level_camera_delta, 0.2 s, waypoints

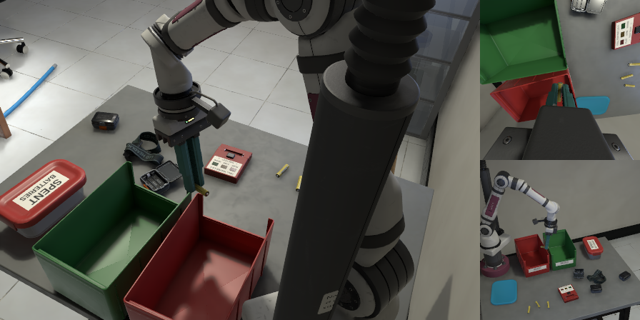R -53 525 508, 13 98 -13, 71 0 71, 9. Camera 699, 3 68 73, 100 -5 0

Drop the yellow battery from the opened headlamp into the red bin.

R530508455500499500492
